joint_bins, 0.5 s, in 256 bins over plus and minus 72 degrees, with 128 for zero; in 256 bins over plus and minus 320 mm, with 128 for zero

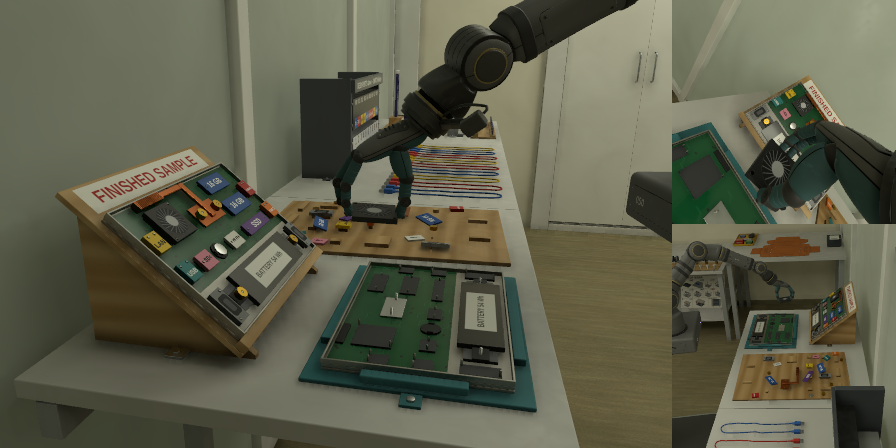R joints -47 47 -34 80 11 22 19, 618 203 932, 7 -5 -100, 100 2 7, 51, tips 13 7 105, 18 70 105, 3 71 105. Torso joints 557. Base. Camera 622 885 1124, 6 -95 -30, -100 -6 -1

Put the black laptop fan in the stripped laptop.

134 147 141 108 104 137 169 114 128 128 128 127 128 128 128 128 128 128 128 128 128
